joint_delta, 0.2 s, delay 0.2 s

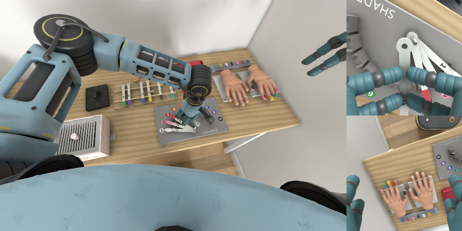R joints 3 132 11 107 -46 89 110, 385 -352 1163, 0 0 -100, 0 100 0, 112, tips 19 -66 131, 19 66 131, -19 66 131, -19 -66 131. L joints 94 9 -108 101 -89 73 -134, 365 -39 879, 0 1 -100, -70 71 1, 2, tips 19 9 109, 19 -9 109, -19 -9 109, -19 9 109. Torso joints 693. Base. Head 6 63. Camera 116 4 1373, 45 5 -89, 11 -99 0

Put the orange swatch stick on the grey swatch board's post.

R500499500500500500500500 L497499499501496495493498t500498499i500504498m500504498r500496498 B500500500
